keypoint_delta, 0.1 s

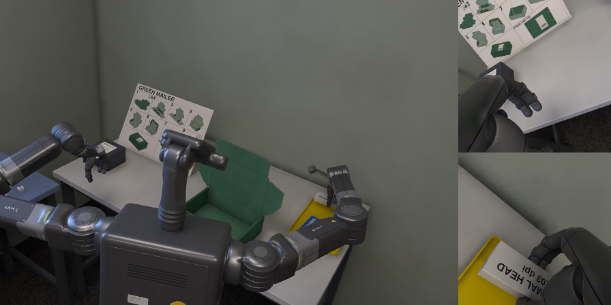R 513 968 1300, 2 100 4, 49 -4 87, 40, tips 15 18 124, 24 73 125, 7 73 125, -10 41 58, -22 41 53. L -372 838 1162, 0 100 -1, -34 -1 -94, 48, tips 15 -15 124, 24 -78 126, 6 -78 125, -10 -40 66, -22 -39 60. Base. Camera 1016, 5 52 85, 99 -10 0

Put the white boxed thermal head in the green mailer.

R494470489508499513491500488t501513498i499493499m500493498r500500499l500500499 L499500499499500497503500505t500499500i500500501m500500500r500500500l500500500 B500500500
